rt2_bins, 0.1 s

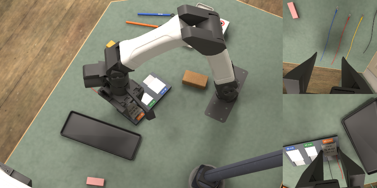R 291 -110 824, -1 0 -100, 24 97 0, 47. L 397 297 919, -4 -1 -100, 3 100 -1, 75. Camera -18 372 2137, 21 -37 -90, -89 -46 -2

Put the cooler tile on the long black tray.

0 128 128 128 128 128 128 111 128 128 128 128 128 128 0
